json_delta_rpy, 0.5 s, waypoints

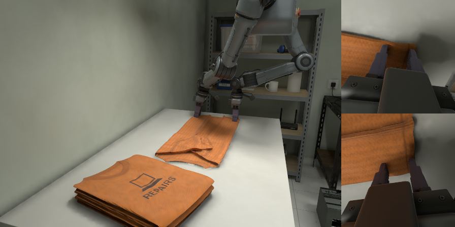R 183 -148 17, 0 0 -100, 15 -99 0, 43. L 408 -113 20, 21 3 -98, 15 -99 0, 42. Base. Camera -188 1382 459, 45 -86 -26, -89 -46 1

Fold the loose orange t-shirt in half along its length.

{"right": {"position": {"x": 0.1, "y": 0.0, "z": -1.9}, "rotation": {"roll": 0.0, "pitch": 0.5, "yaw": 0.0}, "grip": 0.44}, "left": {"position": {"x": 0.0, "y": 0.0, "z": -2.8}, "rotation": {"roll": -0.1, "pitch": 0.0, "yaw": 0.0}}}
